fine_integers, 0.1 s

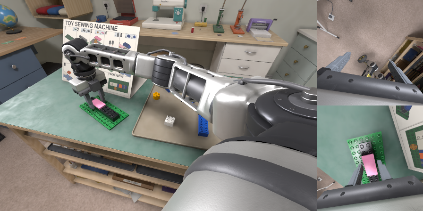R 573 -205 37, 0 0 -100, 10 -100 0, 42. L 300 471 123, 0 0 -100, 72 -69 0, 110. Base. Head -47 42. Camera 97 -61 407, 51 -54 -67, -73 -68 0
57253,-20532,3680,31361,1547,-37,4173,30010,47092,12343,28893,12319,42,11000,0,0,0,-8198,7338

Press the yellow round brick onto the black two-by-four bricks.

57039,-20597,4580,31369,1552,-38,4173,30021,47086,12303,28897,12317,37,11000,-8,-5,-2,-8189,7337
